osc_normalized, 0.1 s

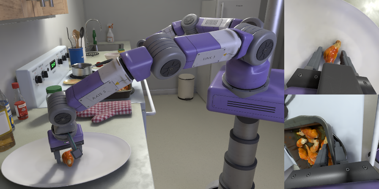R 691 -192 57, 36 21 -91, -79 -46 -41, 23. L 514 540 26, 30 -25 -92, -63 -77 0, 55. Camera 19 975 475, 42 -83 -37, -90 -44 -3

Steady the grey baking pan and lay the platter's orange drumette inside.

[-0.003, -0.001, -0.004, 0.000, 0.000, 0.000, 0.57, 0.000, 0.000, 0.000, 0.000, 0.000, 0.000, -0.11]
